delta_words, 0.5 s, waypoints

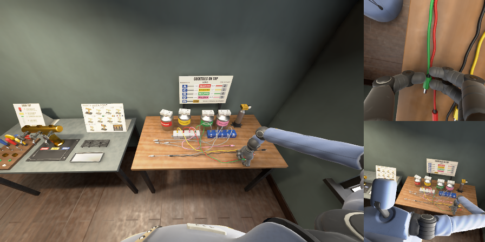R 505 967 505, 1 100 1, -15 -1 99, 6, tips 0 -8 157, 15 18 157, -15 22 158. Base. Camera 971, 0 70 72, 100 1 0

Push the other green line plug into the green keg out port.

R up 28 near 2 tipnear 1 cw 1 close 6t500513492i500490496m500487496 B500500500
